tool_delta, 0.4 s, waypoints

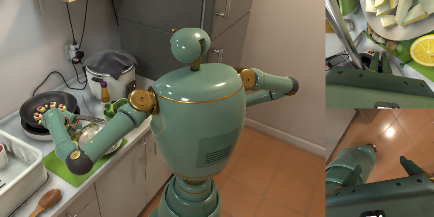R 392 1158 1252, 0 100 0, 91 0 41, 110. L -415 951 1064, 13 77 62, -45 61 -66, 9. Base. Camera 1869, 1 61 79, 100 -1 0

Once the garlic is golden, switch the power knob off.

R500500500 L501513502500500500501 B500500500
